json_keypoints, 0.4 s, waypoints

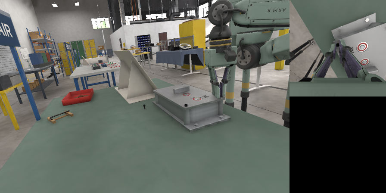R 537 -2 953, 0 0 -100, 74 -68 0, 9. Base. Camera 1070 247 1139, -60 -74 -30, -75 65 -12
{"arm": {"points": [536.7, -1.7, 1073.3, 526.3, 7.8, 953.3, 547.4, -11.4, 953.3]}, "base": [0.0, 0.0, 0.000]}

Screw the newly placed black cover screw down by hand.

{"arm": {"points": [535.8, 5.0, 1073.2, 537.1, 14.5, 953.2, 534.3, -5.3, 953.3]}, "base": [0.1, 0.0, 0.000]}
